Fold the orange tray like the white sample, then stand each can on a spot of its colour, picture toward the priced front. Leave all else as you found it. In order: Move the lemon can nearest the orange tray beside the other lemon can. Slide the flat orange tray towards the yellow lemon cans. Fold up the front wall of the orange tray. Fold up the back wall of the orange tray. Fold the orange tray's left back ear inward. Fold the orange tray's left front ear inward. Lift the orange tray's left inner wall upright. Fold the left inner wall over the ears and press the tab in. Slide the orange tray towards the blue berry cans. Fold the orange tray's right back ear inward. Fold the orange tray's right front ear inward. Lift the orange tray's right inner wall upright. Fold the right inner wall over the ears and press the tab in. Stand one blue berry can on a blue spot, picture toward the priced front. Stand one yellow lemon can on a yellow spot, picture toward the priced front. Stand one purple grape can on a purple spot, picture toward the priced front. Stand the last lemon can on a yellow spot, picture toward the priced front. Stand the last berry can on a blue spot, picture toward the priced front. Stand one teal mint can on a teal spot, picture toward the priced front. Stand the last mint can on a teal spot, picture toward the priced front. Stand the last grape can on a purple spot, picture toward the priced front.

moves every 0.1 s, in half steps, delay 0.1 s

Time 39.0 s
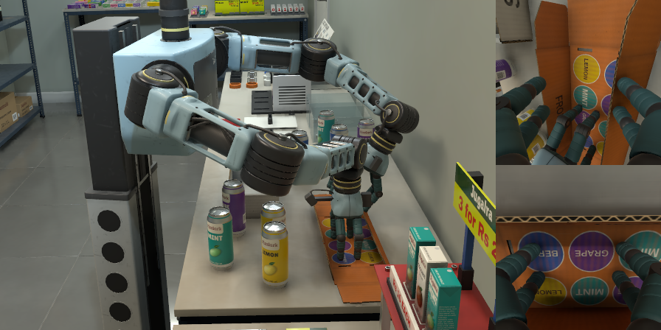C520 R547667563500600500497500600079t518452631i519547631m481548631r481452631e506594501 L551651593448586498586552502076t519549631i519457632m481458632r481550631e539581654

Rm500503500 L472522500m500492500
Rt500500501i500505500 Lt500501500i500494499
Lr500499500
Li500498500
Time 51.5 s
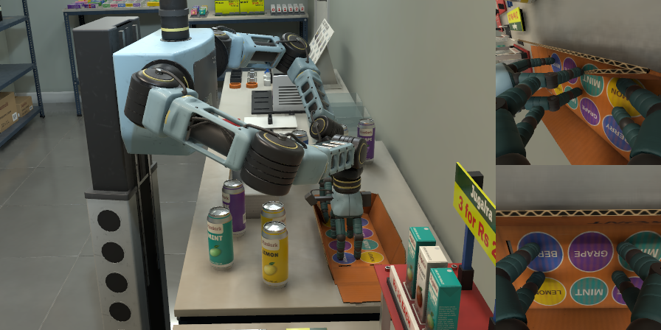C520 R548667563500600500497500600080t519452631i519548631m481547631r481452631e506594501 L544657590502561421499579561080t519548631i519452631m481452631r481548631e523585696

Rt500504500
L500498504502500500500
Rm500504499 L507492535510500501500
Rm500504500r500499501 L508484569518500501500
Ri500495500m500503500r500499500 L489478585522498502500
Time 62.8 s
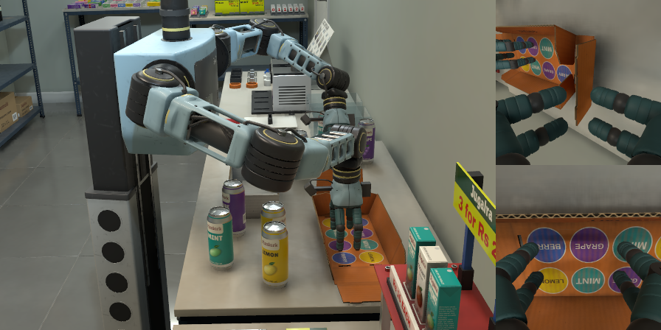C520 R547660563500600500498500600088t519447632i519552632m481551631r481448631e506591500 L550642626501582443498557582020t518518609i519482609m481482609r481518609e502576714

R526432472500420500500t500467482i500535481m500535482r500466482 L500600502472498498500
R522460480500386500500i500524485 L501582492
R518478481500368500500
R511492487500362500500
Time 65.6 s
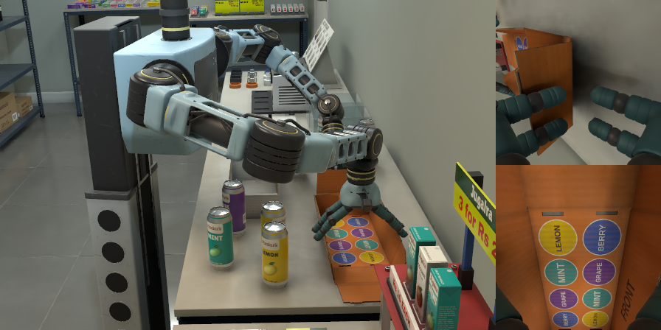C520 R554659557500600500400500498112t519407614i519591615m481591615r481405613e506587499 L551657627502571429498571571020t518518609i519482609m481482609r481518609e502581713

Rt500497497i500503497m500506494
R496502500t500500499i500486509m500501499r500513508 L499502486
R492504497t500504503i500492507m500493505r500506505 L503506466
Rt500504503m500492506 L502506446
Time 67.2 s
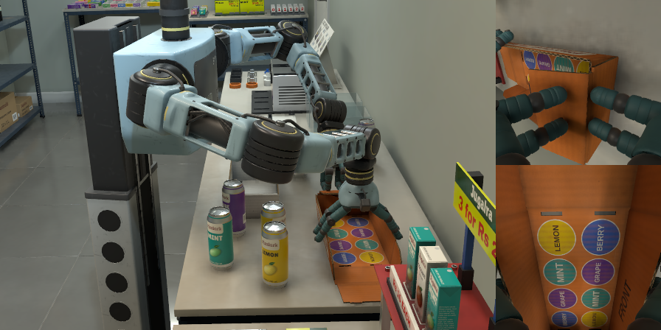C520 R553659557501600500400501498112t519414619i519587618m481586619r481413618e506587498 L546655602501580440498560580020t518518609i519482609m481482609r481518609e522576698

hold
hold
hold
Rt500502502i500497502m500498502
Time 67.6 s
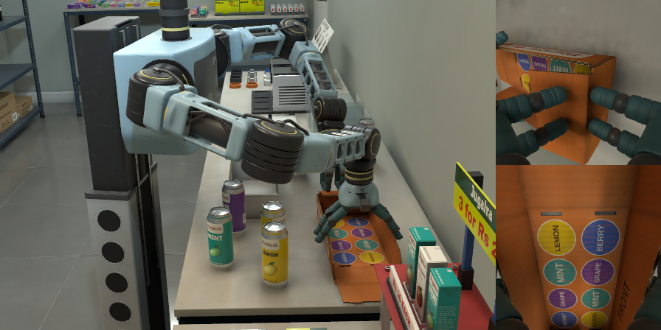C520 R553659557501600500400501498112t519414619i519586620m481584621r481412618e506587498 L546655601501583444498556583020t518518609i519482609m481482609r481518609e523575697

hold
R498502498 Li500499501
R498498498
R498494498
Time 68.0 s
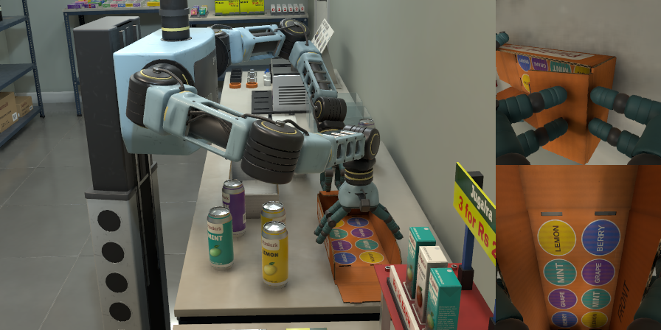C520 R553659557501600500400501498112t519414619i519584621m481584621r481412618e506587498 L546655601501583444498556583020t518518609i519482609m481482609r481518609e523575697

R498492500 Li500499500
Rt500503502i500499500
Rm500499500r500503502
R496498500r500503502
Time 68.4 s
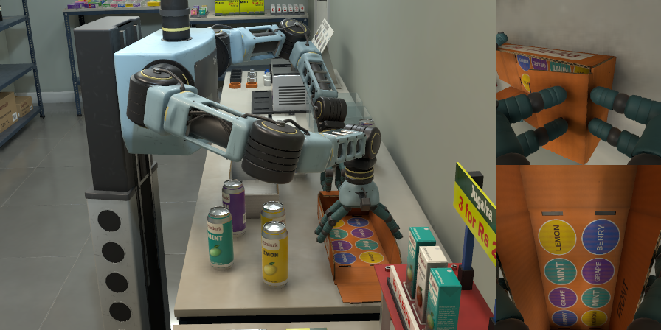C520 R553659556501600500400501498112t519415620i519583622m481583622r481413619e506587498 L546655601501583444498556583020t518518609i519482609m481482609r481518609e523575697

R498502500t500502501m500498500r500504502
R498504500t500503501i500499501m500498501r500503502 Li500501500
Ri500498501r500503502 Lm500501500
Rt500503501i500496502m500498501r500504502
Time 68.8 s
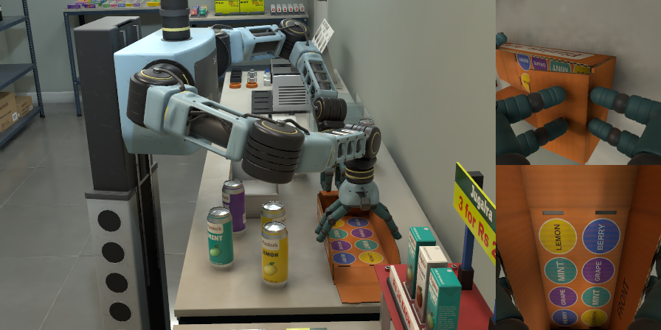C520 R553659556500600500400500498112t519417621i519583621m481582622r481416621e506587498 L546655601501583444498556583021t518518609i519481609m481482609r481518609e523575697

Ri500494503m500497501r500505503
Rt500503501i500494503m500496501r500506503
Rt500502501i500494503m500497501r500506503
Ri500495503
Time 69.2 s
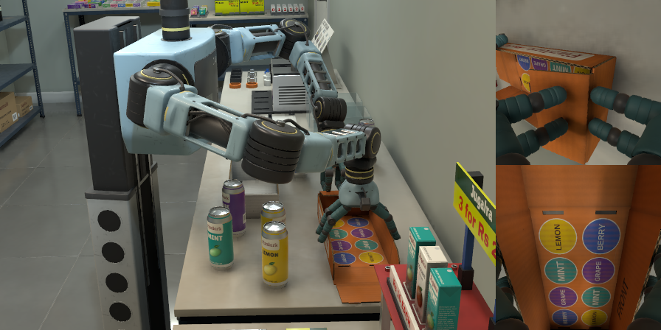C520 R553659556501600500400501498112t519420622i519580623m481580622r481419622e506587498 L546655601501583444498556583020t518518609i519482609m481482609r481518609e523575697

hold
Rt500503502i500499501m500495503r500502501
Rt500502501m500496502r500501500
R496506498t500500501i500501499m500499501r500499500 L496502498510500501500
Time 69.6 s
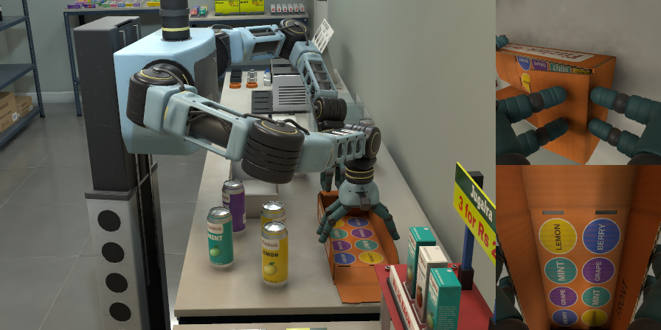C520 R553659557501600500400501498112t519421623i519578623m481578623r481421623e506587498 L546655601501583444498556583020t518518609i519482609m481482609r481518609e523575697

R494510498t500495498i500505497m500505498r500496498 L494504498524500500500
R494512496500502500500t500492496i500508495m500509495r500493496 L492506497536500501500
Rt500493496i500508496m500509495r500493496e498506500 L492506495542502502500e534506453
R496506498t500495496i500505497m500507495r500495496 L492506495542502502500e521554466
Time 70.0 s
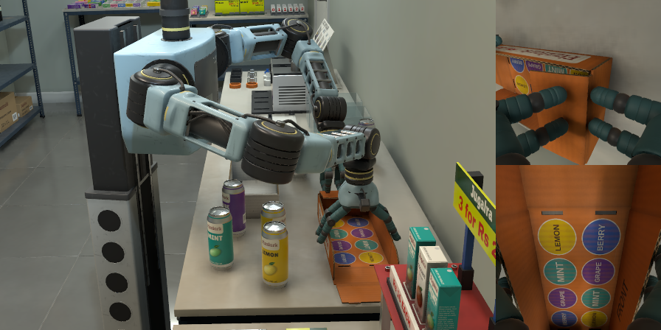C520 R553659556501600500400501498112t519416621i519583621m481582621r481416621e505587498 L545656601501588452498548588020t518518609i519482609m481482609r481518609e526574694

Rm500505496r500497497 L494508498538502501500m500500499e506598476
Rt500499499m500502498r500499499 L498508500534500499500m500499500e496616480
Rm500501499 L502510502530498501500e492612471
L508510505538500523500e511584441
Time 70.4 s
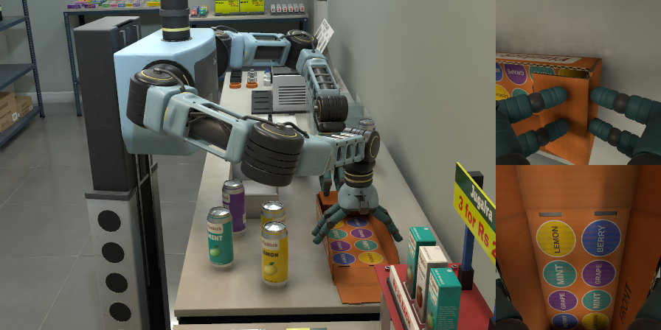C520 R552660556500600500400500499112t519413618i519588618m481587618r481413618e505588498 L545657601500596471499529596020t518518609i519482609m481482608r481518609e528584689

L516510505550504554500
L508504503545510586500
Rm500501499 L494498500528512603500m500500501
L480494500509508609500
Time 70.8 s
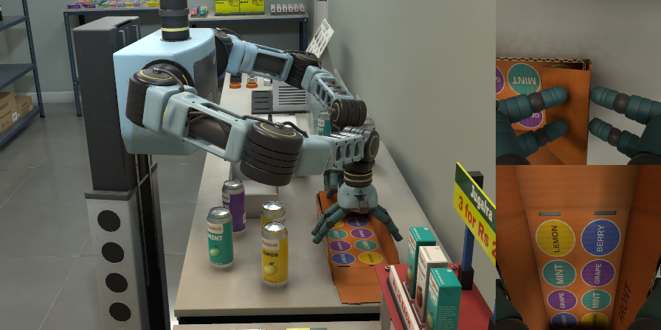C520 R552660556501600500400501499112t519412618i519588618m481587618r481412618e505588498 L546658603480598494497506600020t518518609i519482609m481482608r481518609e531594677

R498500500 L472492502497504608500
L476492502495502586500
Rm500502499r500501500 L484494501496500554500m500501501
Rr500501500 Lr500499499
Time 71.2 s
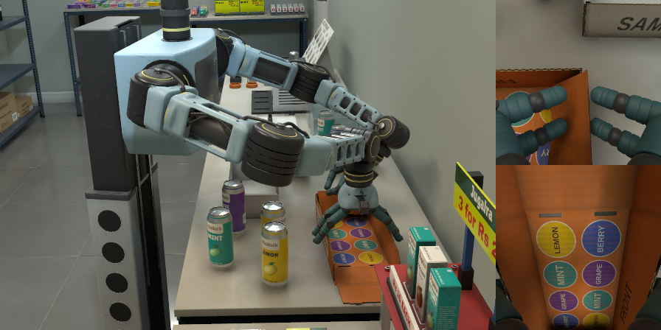C520 R553660556500600500400500499112t519412618i519588618m481587618r481412618e505588498 L542657603431572500500500600020t518518609i519482609m481481609r481519609e533599662

Rr500499500
Rt500501500r500498499 Lm500502500
Rt500501500r500498499
Rt500499500m500499501 Lt500497500i500502500
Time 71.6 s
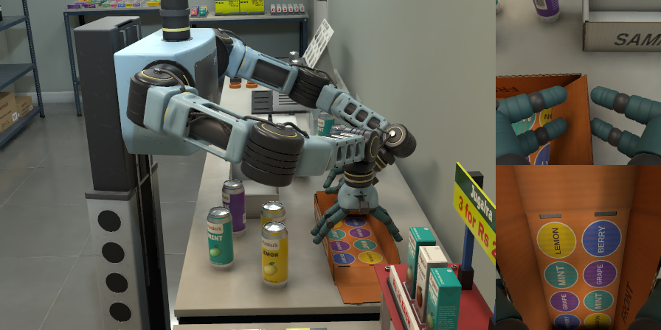C520 R552660556500600500400500499112t519414619i519588618m481590617r481412618e505588498 L541656603423564499499501600020t518518609i519482609m481481610r481519609e533601658

Rm500498501 Lt500495500i500505500m500501500r500499500
Rt500498499i500499500 Lt500495500i500505500m500500499r500499500
Rt500501501i500499501m500499501r500501501 Lt500495500i500505500r500499500
Rt500505503i500494504m500496503r500506504 Lt500495500i500505500r500500499
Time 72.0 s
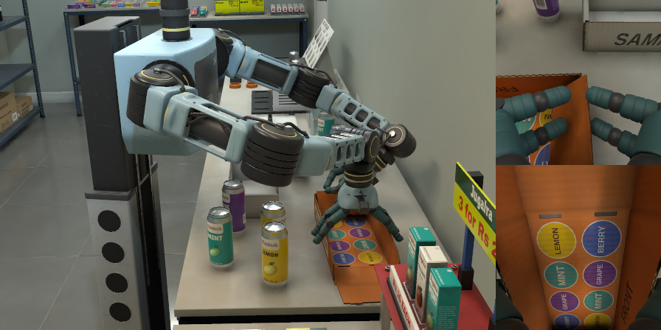C520 R552660556500600500400500499112t519411617i519588618m481588618r481412618e505588498 L541656603423564499499501600011t518513609i519486609m481481609r481519609e533601658

Lt500495500i500505500r500500499
Lt500495500i500505500r500500499
Rt500504502i500495503m500495503r500504503 Lt500495500i500505500r500500501
Rt500504502i500495503m500495503r500504502 Lt500500499i500501499m500501499r500499499
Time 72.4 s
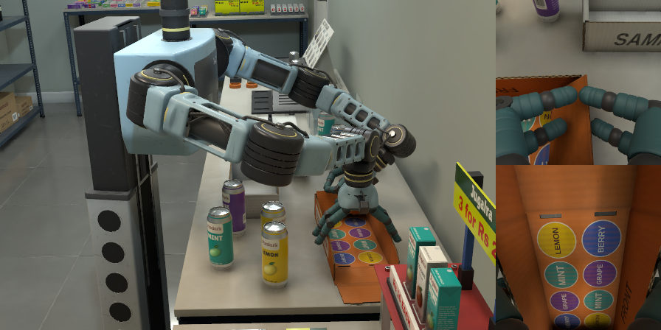C520 R552660556500600500400500499112t519416620i519584620m481586619r481416621e505588498 L541656603424564499499501600000t518507609i519492609m481481609r481519609e533601658

Rt500503501i500496502m500497502 Lt500499498i500503497m500505498r500495498
Rt500500501i500499500m500499500r500501500 Lt500500499i500501498m500503499r500497499
Rt500499500i500501500m500501500r500498499 Lt500497498i500504497m500507497r500494497
Rt500499499i500502499m500501499r500497498 Lt500498498m500506497r500495497
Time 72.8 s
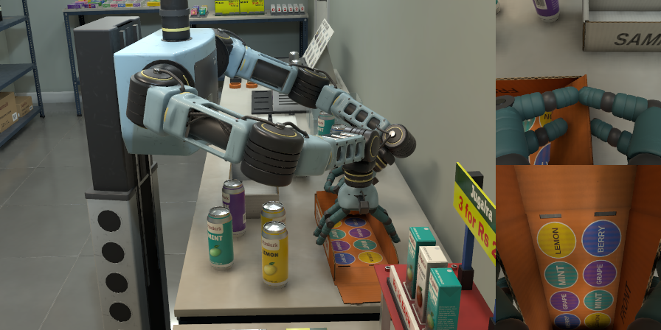C520 R552660556500600500400500499112t519417621i519582621m481584620r481418622e505588498 L541656603423564499499501600000t518507608i519493608m481482609r481518609e533601658

Rt500499499m500502499 Lt501500500i500500499m500502499r500499499
Lt500501500
Rt500501500m500499500r500501500
Lt500499499i500501499r500499499
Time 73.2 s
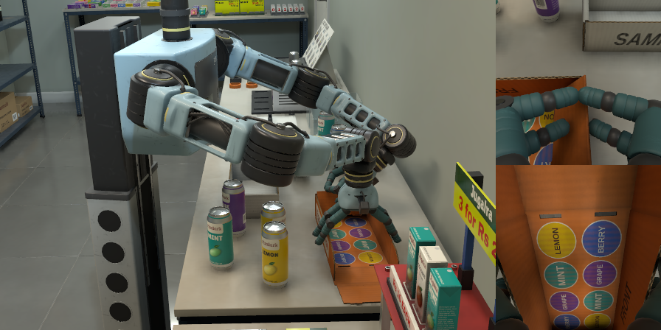C520 R552660556500600500400500499112t519416620i519584620m481586619r481416620e505588498 L541656603423564499499501600000t519507608i519493608m481484608r481517608e533601658

Rt500501501r500501500 Lt500495497i500507495m500507496r500492495
Rt500499500r500499500 Lt500492493i500512490m500513491r500486490
Lt500494495i500510492m500511492r500488492
Lt500497498i500505497m500503498r500496498
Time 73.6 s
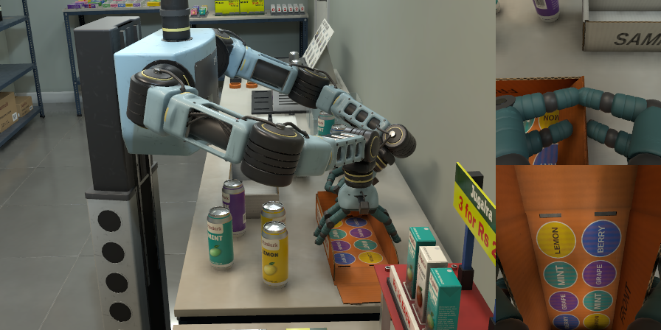C520 R552660556500600500400500499112t519416620i519584620m481584620r481417620e505588498 L541657603423564499499501600000t519505606i519495606m481487606r481514606e533601658

Lt500501501i500499500m500498501r500501501
Lt500503501i500497501m500496502r500503502
hold
Lt500501500i500499500m500499501r500501500
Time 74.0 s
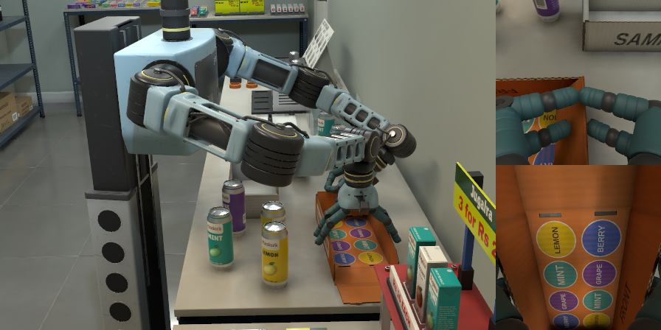C520 R552660556500600500400500499112t519416620i519584620m481584620r481416620e505588498 L541656603423564499499501600000t519508608i519493607m481485607r481516608e533601658

Lt500496497i500506495m500506496r500493495
Lt500492494i500512491m500512492r500487491
Lt500492494i500512490m500514491r500486490
Lt500495496i500508494m500509495r500491494
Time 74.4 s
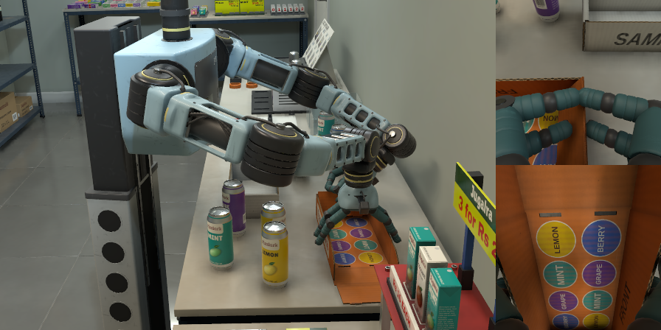C520 R552660556500600500400500499112t519416620i519584620m481583620r481416620e505588498 L541657603423564499499501600000t519506606i519495605m481487605r481513606e533601658

Lt500498499i500503498m500504498r500496498
Lt500501501i500498501m500499501r500501501
Lt500503502i500496502m500497502r500503502
hold
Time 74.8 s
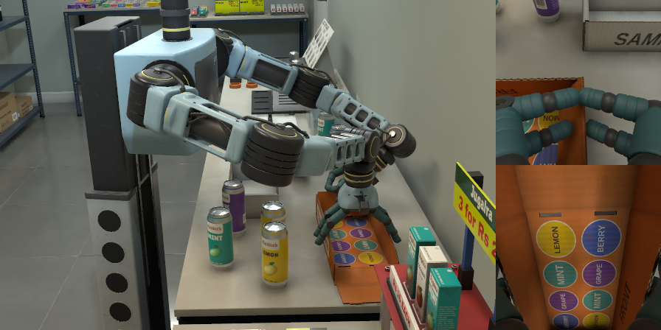C520 R552660556500600500400500499112t519416620i519584620m481583620r481416620e505588498 L541656603423564499499501600000t519507607i519494606m481487606r481514607e533601658

Lt500501500i500499500m500499501r500501500
Lt500496497i500506496m500506497r500493496
Lt500492494i500512491m500512492r500487491
Lt500492493i500512490m500513490r500486490
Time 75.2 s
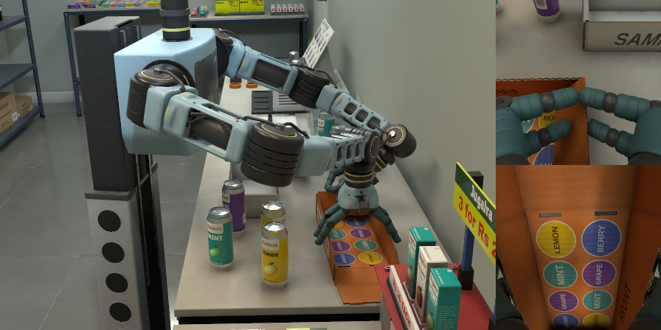C520 R552660556500600500400500499112t519416620i519584620m481583620r481416620e505588498 L541656603424564499499501600000t519507606i519494606m481486607r481514607e533601658

Lt500495497i500508495m500509494r500491494
Lt500499500i500502499m500504498r500496498
Lt500502502i500498502m500499501r500501501
Lt500503501i500496502m500497501r500503501
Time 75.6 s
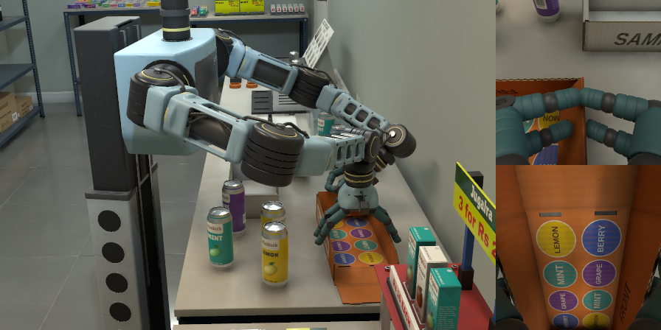C520 R552660556500600500400500499112t519416620i519584620m481583620r481416620e505588498 L541656603423564499499501600000t519506607i519495606m481487606r481513607e533601658

Lt500503501m500497501
Lt500501500m500499500r500501500
Lt500496497i500506496m500506497r500493496
Lt500491494i500512491m500512492r500487492
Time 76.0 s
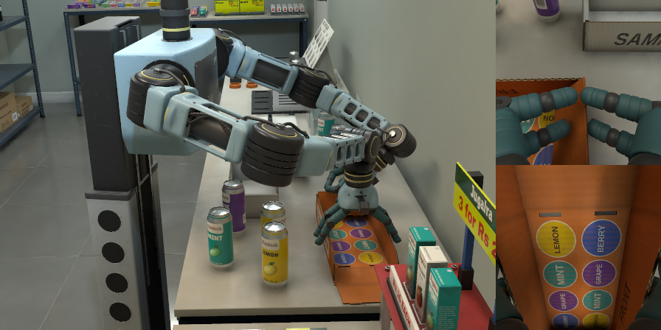C520 R552660556500600500400500499112t519416620i519584620m481583620r481416620e505588498 L541656603424564499499501600001t519509608i519492607m481484607r481516608e533601658

Lt500491494i500513490m500514491r500487491
Lt500495497i500507494m500509494r500491494
Lt500499499i500502498m500504498r500496497
Lt500502501i500497501m500499500r500501500
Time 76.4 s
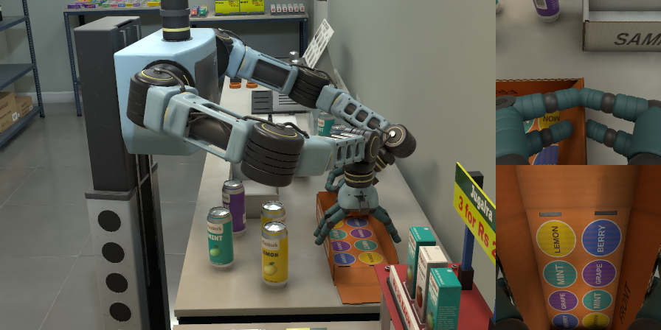C520 R552660556500600500400500499112t519416620i519584620m481583620r481416620e505588498 L541656603423564499499501600000t519506606i519495605m481487606r481513606e533601658

Lt500504502i500496502m500497501r500503501
Lt500503502m500497502
L492502501500498500500t500499500i500502499m500502500r500497499
L486502501500494500500t500493495i500509493m500509494r500491494
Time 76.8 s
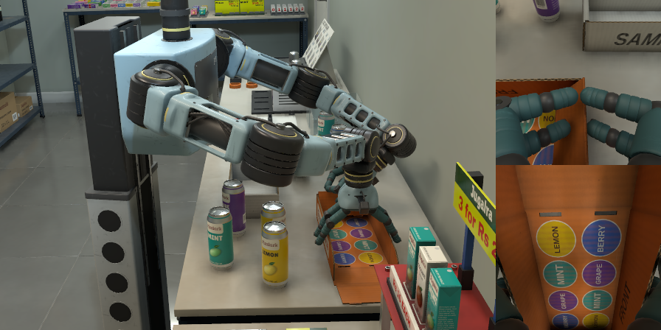C520 R552660556500600500400500499112t519416620i519584620m481583620r481416620e505588498 L541656603424564499499501600001t519509608i519492607m481485607r481516607e533601658

L484504501502494500500t500490493i500513490m500514491r500486491
L486504501504494500500t500493494i500510492m500512491r500489492
L492504501506494500500t500497498i500504497m500507496r500494497
L496506502508492501500t500501501i500500501m500502499r500499500
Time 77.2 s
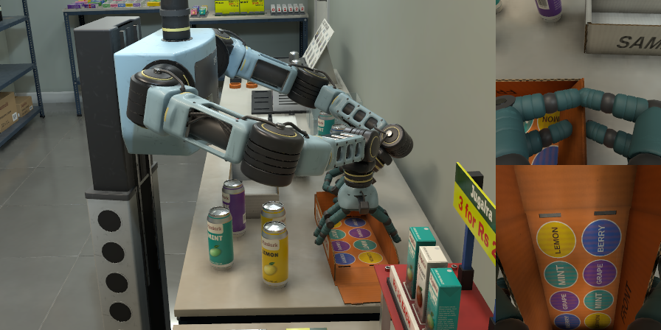C520 R552660556500600500400500498112t519416620i519584620m481583620r481416620e505588498 L540657603424565497496500600000t519506606i519495604m481487606r481512606e533601660

L496506502510492501500t500504502i500495503m500497502r500503502
L496508502512490501500r500503502
L496510502514488501500i500497501m500499501
L498508504516488501500t500496497i500506496m500507496r500494497
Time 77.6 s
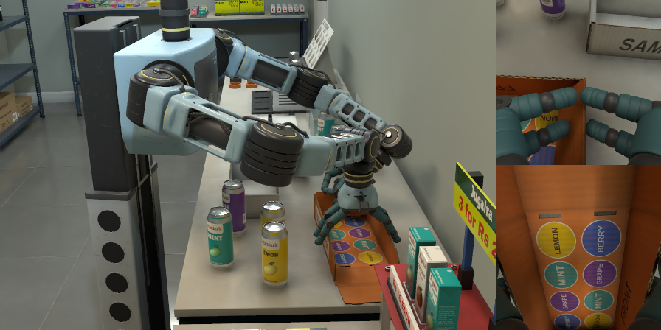C520 R552660556500600500400500499112t519416620i519584620m481583620r481416620e505588498 L539657603424565497492496600001t519509607i519492607m481484607r481515607e533601661

L498510504514488501500t500491495i500512491m500513492r500488492
L498510504514488501500t500490494i500513490m500515490r500488491
L498510502512490501500t500493496i500510493m500513491
L498510504r500491493
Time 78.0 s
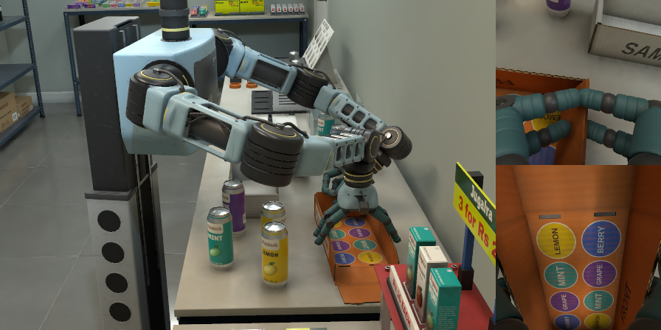C520 R552660556501600500400501499112t519416620i519584620m481583620r481416620e505588498 L539658603424565496486489598000t519506605i519495604m481485607r481512605e533601660

L500512504506496502500t500493496
L500516504r500491494
R500502502 L500518504i500510493
R500504502m500502499 L500522504502498500500i500511493
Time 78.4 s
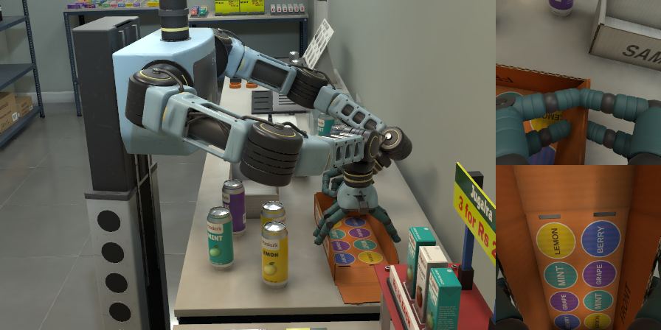C520 R552660556501600500400501499112t519416620i519584620m481583620r481416620e505588498 L539658603424564496484486598000t519506605i519495605m481486606r481511605e533601660

R500506502 L500524504
R500506500
R502506500t500501500 L500520504t500493497
R502506500 L500510504m500511492
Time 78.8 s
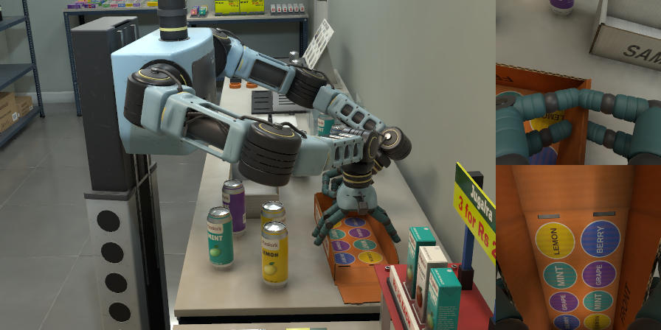C520 R552661556501600500400501499112t519415619i519584620m481585619r481415620e505588498 L539659603424565496483486598000t519505604i519495605m481487606r481511604e533601659

L500506504e504494500
L500502504e506490500
Le506488500
hold
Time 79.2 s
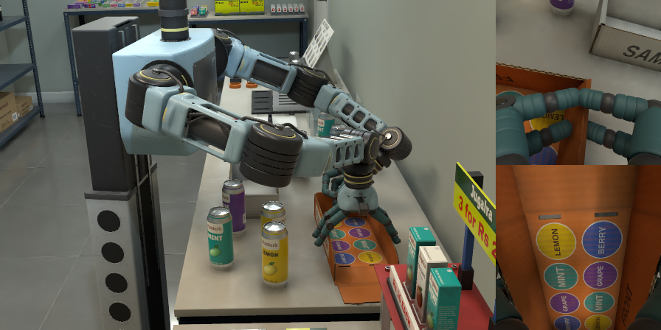C520 R552661556501600500400501499112t519417620i519585620m481586619r481415620e505588498 L539658603424565497483485597000t519505605i519495606m481487607r481511605e533601660

L500508504
L500514504
L498518504
L500524504
